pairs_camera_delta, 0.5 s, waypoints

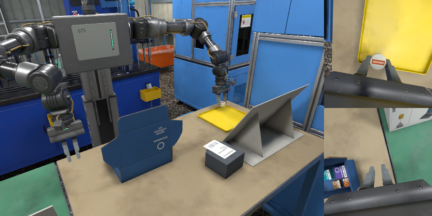R -314 172 763, 20 97 17, -86 25 -45, 19. L 386 -33 1378, 13 95 29, -85 26 -46, 40. Base. Camera 633, -4 -90 -43

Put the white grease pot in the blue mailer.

R: position x=-1 y=-1 z=+0 rotation rx=+0.0 ry=+0.0 rz=-0.1 | L: position x=-57 y=-36 z=-74 rotation rx=+0.1 ry=+0.0 rz=+0.2 grip=-11 | base forward=+0 left=+0 turn_left=+0.0
